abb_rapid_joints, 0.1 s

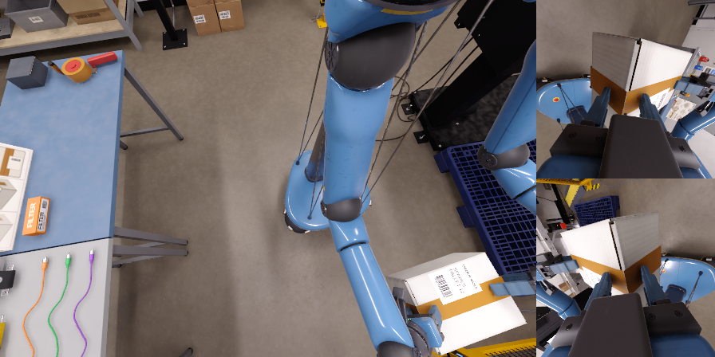R joints 5 20 86 45 -105 8, 555 -109 1013, 0 69 -72, -1 -72 -69, 54. L joints 7 20 86 45 -106 7, 553 115 1013, 0 -68 -73, 1 -73 68, 54. Torso joints 786. Base. Camera 313 -428 1692, -33 6 -94, 29 96 -4
T_ROB_R: MoveAbsJ [5.3,20.3,85.9,45.3,-105.1,8.0], vmax, fine, tool0;
T_ROB_R: g_MoveTo 53.8;
T_ROB_L: MoveAbsJ [6.6,20.2,86.0,45.2,-106.0,7.0], vmax, fine, tool0;
T_ROB_L: g_MoveTo 53.8;
Set_torso [785.9];
Set_base [0.0,0.0,0.0];

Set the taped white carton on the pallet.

T_ROB_R: MoveAbsJ [5.1,19.7,86.4,47.0,-104.5,8.2], vmax, fine, tool0;
T_ROB_R: g_MoveTo 49.3;
T_ROB_L: MoveAbsJ [6.1,19.5,86.8,46.7,-105.5,7.5], vmax, fine, tool0;
T_ROB_L: g_MoveTo 49.1;
Set_base [25.8,33.6,5.7];
